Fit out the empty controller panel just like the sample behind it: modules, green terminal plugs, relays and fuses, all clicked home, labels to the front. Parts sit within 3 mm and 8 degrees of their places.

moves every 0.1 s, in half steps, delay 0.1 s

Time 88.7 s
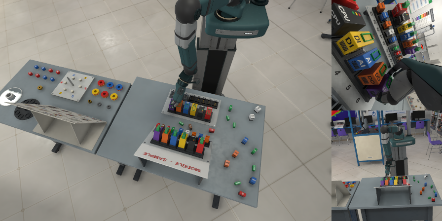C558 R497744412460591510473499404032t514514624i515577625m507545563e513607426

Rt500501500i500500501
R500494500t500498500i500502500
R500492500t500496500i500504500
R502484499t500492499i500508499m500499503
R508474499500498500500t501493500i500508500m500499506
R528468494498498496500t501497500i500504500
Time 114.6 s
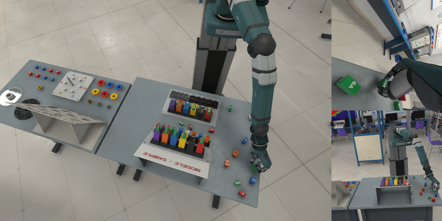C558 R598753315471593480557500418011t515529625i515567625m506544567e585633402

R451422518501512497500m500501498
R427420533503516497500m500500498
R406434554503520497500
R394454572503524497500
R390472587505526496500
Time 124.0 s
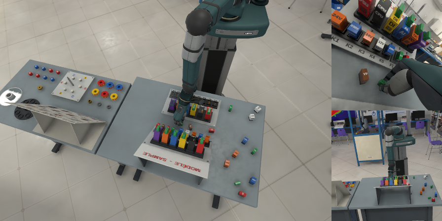C558 R506753383506600495435500424000t515536625i516558626m506544568e523613416

R413468507500516500500
R392478523500522500500
R384488548500526500500
R387496571500528500500
R407506586501526502500
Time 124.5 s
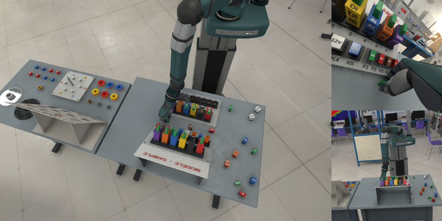C558 R484747387505600494424500435000t515536625i516558626m506544566e513608425

R435514589501522502500
R461522579501518502500
R482530563500512500500
R494530540500508500500
R499526522
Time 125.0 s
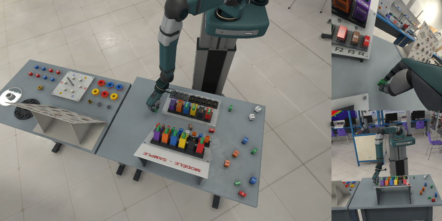C558 R469751406504600493413500450000t515536625i516558626m506544566e503612436

R500520511
R500514504
R499510503
R498508501500502500500
R501506502492512497500
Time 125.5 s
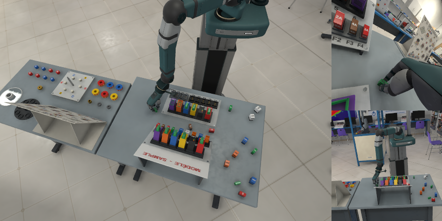C558 R469756409504600493412500452000t515536625i516558626m506544566e501617437

R502506504486524493500
R500506504481528491500
R501506506479530492500t503508498
R502506505479530492500
R502508505477528493500
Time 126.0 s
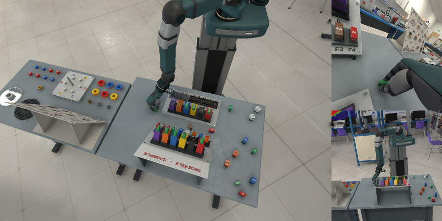C558 R468756409506598479405499469000t514536625i516558626m506544566e500618438

R502508505476528496500
R502508505476526496500
R502508505475526498500
R502508505473526499500
R504508505473524499500
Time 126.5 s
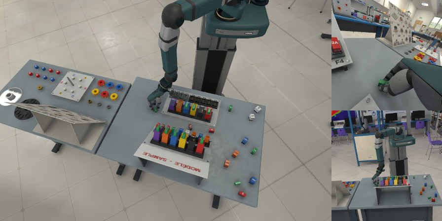C558 R468756409502591458400499493000t516536625i516558626m506544566e499622439

R504508505473522499500
R504508505472522502500
R504508505470520502500
R504508505475516503500
R503506503482510504500
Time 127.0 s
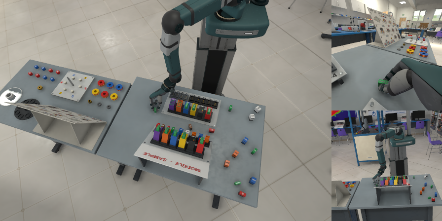C558 R469757410491577437401500513000t517536625i516558626m506544566e499631440

R503506501490506502500
hold
hold
R500500500t500506498i501495498
R500498500t500502499i500498499
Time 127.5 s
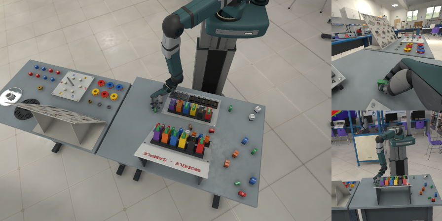C558 R469757410487571431402499518001t517536625i516558626m506544566e499634440

R500496500t500499500i500501500
R502494499t500497500i499503500
R501488502503500501500t500495500i499505500
R502480505505496502500t499485499i499515499m500499503
R502476505515488509500t499486499i500515499m500499505
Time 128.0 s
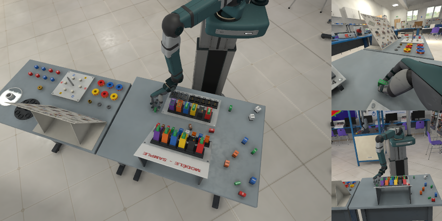C558 R469756410487571431402500518005t517532625i515561626m506544566e499633440

R503476503527478516500i500510499m500500505
R502478499539468522500t499497500i500503500m500500504
R504482494546460525500m500500503
R505486491550454528500
R506490489551452530500
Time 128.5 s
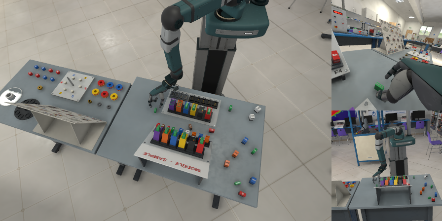C558 R470750412488586450402482493025t515519624i515575625m506543573e499624440

R506494489552450531500m500500501
R505494487552448531500
R508498488552448531500
R508500488549448530500
R508502488550448532500
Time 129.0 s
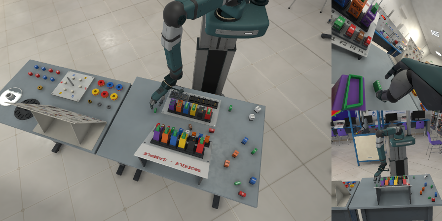C558 R470749410475596486424472441024t515519625i515575625m506543574e502618436

R508502490547448531500
R507504492544452528500
R506506493538458527500
R504506494532466523500
R503506497523472518500
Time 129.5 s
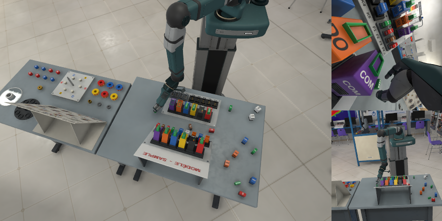C558 R471750409450586509465489407024t515519625i515575625m506543574e505617433

R501506497517482512500
R499506498510488508500
R500506500506494504500
R500506500
hold
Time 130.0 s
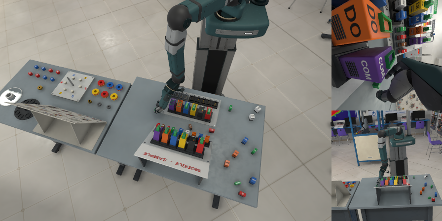C558 R471751408439578512481500402024t515519625i515575625m506543574e505619431

hold
R500500500
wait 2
R498500495499504494500
R495502489497506488500
R496500491499506492500
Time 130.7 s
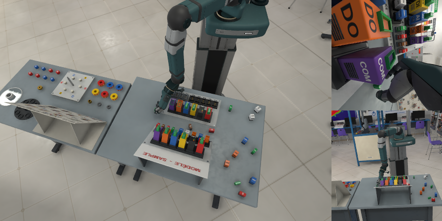C558 R471752408442580512479500402024t515519625i515575625m506543574e505619431

hold
hold
R503502501500500500500
Rt500506500i500495500
R500506500
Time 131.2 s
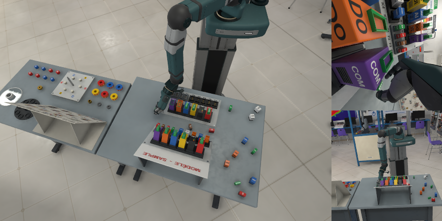C558 R471752407444582513478500402024t515520625i515574625m506543574e506618431

R496510500t500505500i500495500
R496514500t500505500i500495500
R496514500t500504500i500495500
R496510502t500505500i500495500
Rt500502499i500497499
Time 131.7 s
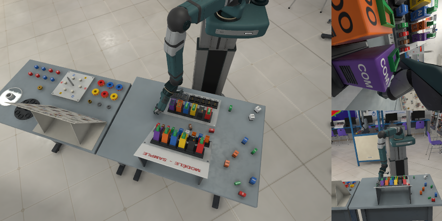C558 R470755407444582513478500403013t515527625i515567626m506543574e505621431

R500502500t501505498i501495498m500500497
hold
R500504500t501506499i501494499m500500497
R500504500499502498500m500500497
R498502501497510488500m500500497
